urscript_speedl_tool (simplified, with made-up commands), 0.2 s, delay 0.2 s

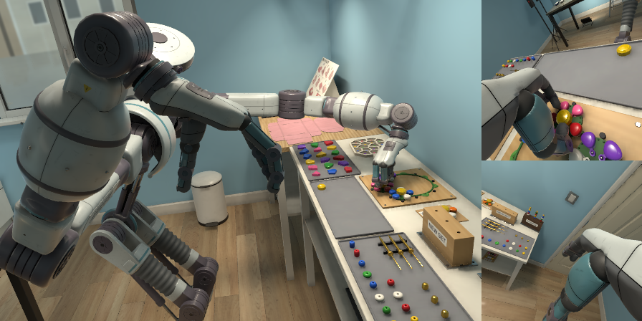R -55 247 542, 0 100 0, 99 0 -15, 119, tips 21 -14 152, 30 130 154, 6 130 155. L 432 668 1258, -1 100 1, 66 0 75, 19, tips 24 -30 133, 25 -86 135, 8 -54 91. Camera 1546, -5 37 93, 99 13 0

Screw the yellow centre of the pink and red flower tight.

right: speedl(in_tool([0.000, 0.001, 0.000, 0.00, 0.00, 0.00]), a=5)
right: rq_move(0)
right: set_thumb([0.000, 0.000, 0.000])
right: set_index([0.000, 0.000, 0.000])
right: set_middle([0.000, 0.000, 0.000])
left: speedl(in_tool([-0.002, 0.007, 0.000, 0.01, 0.01, -1.74]), a=5)
left: rq_move(214)
left: set_thumb([0.000, 0.000, 0.000])
left: set_index([0.000, 0.000, 0.000])
left: set_middle([0.000, 0.000, 0.000])
